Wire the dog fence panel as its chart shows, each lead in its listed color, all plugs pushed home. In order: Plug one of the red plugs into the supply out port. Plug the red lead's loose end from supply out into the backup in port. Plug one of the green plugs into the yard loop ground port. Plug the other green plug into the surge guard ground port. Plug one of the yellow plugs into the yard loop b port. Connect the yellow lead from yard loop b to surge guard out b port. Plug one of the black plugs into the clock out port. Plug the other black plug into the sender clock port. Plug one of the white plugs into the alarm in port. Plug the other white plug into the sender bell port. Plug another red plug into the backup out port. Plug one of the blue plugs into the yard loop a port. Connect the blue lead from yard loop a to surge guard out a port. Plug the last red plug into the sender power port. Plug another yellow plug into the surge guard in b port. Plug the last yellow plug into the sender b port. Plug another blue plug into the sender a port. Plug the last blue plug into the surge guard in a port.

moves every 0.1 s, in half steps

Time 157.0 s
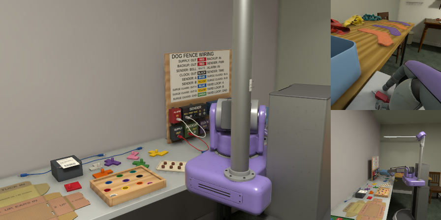C513 R661651686539583540569503427008t515529622i515567623m506536587r492532578l481533571e612604661

R498512499
hold
R498500499
Rt500503500i500496500
Rt500505500i501495499
Ri501495499
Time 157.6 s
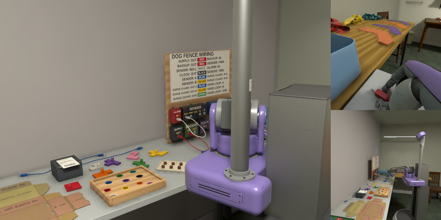C513 R660652686539583540569503427003t516532622i516562622m506536587r492532578l481533571e612606661

Rt499505500i500498500
Rt499504500i499503501
Rt499504500i499502501
Rt499505500i500498500
Rt499505499i501496499
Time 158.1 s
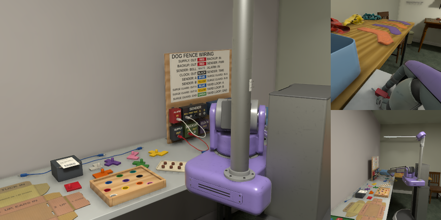C513 R660652686539583540569503427000t516536623i516563622m506536587r492532578l481533571e612606661

Rt499503500i500499500
Rt500507497i501494499m500500499r500499499l501500499
Rt500513494i502488497m500498496r500499496l501499497
Rt500514494i502485496m500498496l502499496
Rt500508497i501491498m500498496r500499496l502499496
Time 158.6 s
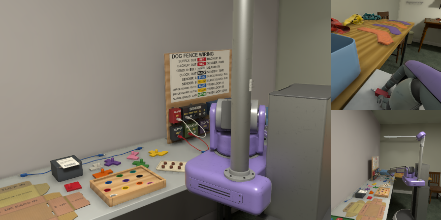C513 R661652686539583540569503427000t516538622i516561622m506535584r492531575l483532567e612606661

Rt500506498i501493499m500498496r500499496l502499496
Rm500498496r500499496l501499496
Rm500499496r500499496l501499496
Rm500499496r500499496
R498496499m500499496r500499496l500500498
